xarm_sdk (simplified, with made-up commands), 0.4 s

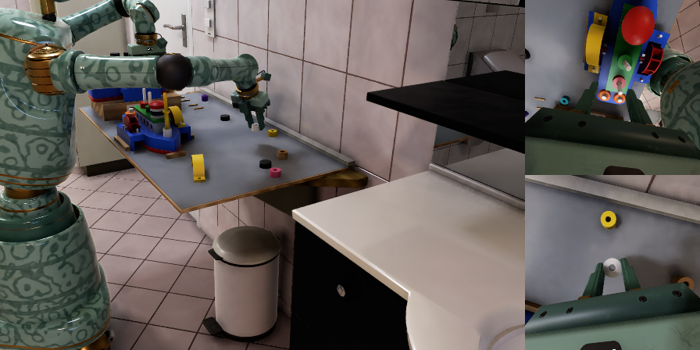R 702 -198 836, 31 22 -93, 59 -81 1, 29. L 414 12 953, 0 0 -100, -99 -15 0, 50. Base. Camera 99 -1590 1331, 38 83 -40, 91 -40 2
right.set_servo_cartesian([702.5, -198.1, 836.3, 179.4, -22.3, 36.1])
right.set_gripper_position(227)
left.set_servo_cartesian([413.9, 12.2, 952.9, -179.8, 0.1, -81.5])
left.set_gripper_position(387)
base.move(0.0, 0.0, 0.0)

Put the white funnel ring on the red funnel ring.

right.set_servo_cartesian([626.3, -143.3, 873.3, 180.0, -22.1, 51.7])
right.set_gripper_position(219)
left.set_servo_cartesian([451.3, 99.0, 921.7, -180.0, 0.4, -81.5])
base.move(0.1, 0.0, 0.0)
